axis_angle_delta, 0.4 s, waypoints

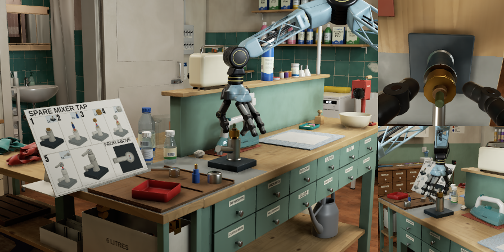R 732 248 149, 1 -1 -100, -100 -5 -1, 56, tips 0 -40 176, 30 109 169, 0 38 178, -30 109 169. Camera -391 1740 482, 66 -73 -17, -74 -67 0

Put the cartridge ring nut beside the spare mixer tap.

position: 0.0 0.1 0.0; rotation: 0.01 0.00 -1.00 41.9; gripper: 5.4; thumb: 0.0 0.0 0.0; index: 0.0 1.5 -1.1; middle: 0.0 0.0 0.0; ring: 0.0 1.5 -1.1
